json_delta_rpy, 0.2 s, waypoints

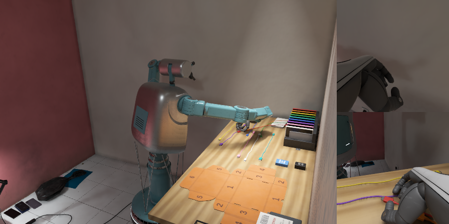R 521 -244 8, -61 6 -79, 10 99 0, 11, tips 18 29 107, 18 66 108, 6 44 74. L 505 271 283, 58 -21 -79, -34 -94 0, 5, tips 18 -32 106, 18 -62 108, 6 -43 74. Base. Camera -746 -1542 804, 45 83 -34, 87 -49 -5

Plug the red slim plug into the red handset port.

{"right": {"position": {"x": -5.0, "y": 0.2, "z": -9.0}, "rotation": {"roll": 0.3, "pitch": 0.0, "yaw": -1.0}, "thumb": {"thumb_x": 0.3, "thumb_y": -0.3, "thumb_z": -0.5}, "index": {"index_x": -0.1, "index_y": 0.1, "index_z": 0.0}, "middle": {"middle_x": -0.1, "middle_y": 0.0, "middle_z": 0.7}}, "left": {"position": {"x": 0.2, "y": 1.1, "z": -0.2}, "grip": 0.05, "thumb": {"thumb_x": 0.2, "thumb_y": -0.6, "thumb_z": 0.8}, "index": {"index_x": 0.0, "index_y": -0.6, "index_z": -0.4}, "middle": {"middle_x": -0.1, "middle_y": -0.1, "middle_z": -0.5}}, "base": {"forward": 0.1, "left": 0.0, "turn_left": 0.0}}
